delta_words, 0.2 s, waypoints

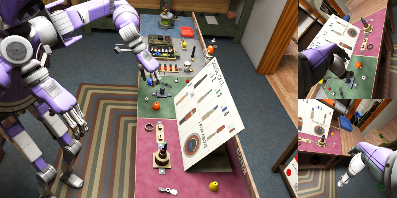R -190 521 463, 0 100 0, 87 0 -49, 96, tips 15 -12 123, 21 106 124, 4 106 125, -13 107 122. L 51 670 855, 15 99 6, -73 7 68, 42, tips 15 -18 124, 23 -75 125, 6 -76 125, -10 -40 66. Base. Camera 808, 5 67 74, 100 -7 0

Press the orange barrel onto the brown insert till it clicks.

R right 0 tipaway 0 L left 1 down 3 away 54 tipnear 1 ccw 9 tipleft 2 open 2t500501500i500499500m500499500r500500500 B500500500
